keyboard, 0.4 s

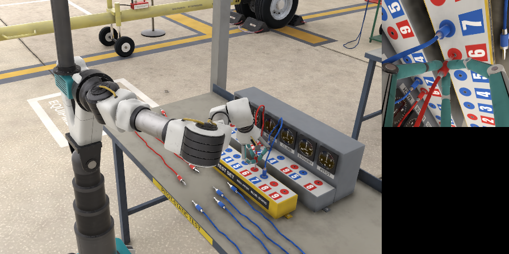R 257 894 1339, 30 89 35, -94 22 25, 11, tips 0 -12 198, 9 5 198, -10 7 199. Base. Camera 1020, 0 49 87, 100 -1 0

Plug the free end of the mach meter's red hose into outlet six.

> f12 w1 x11
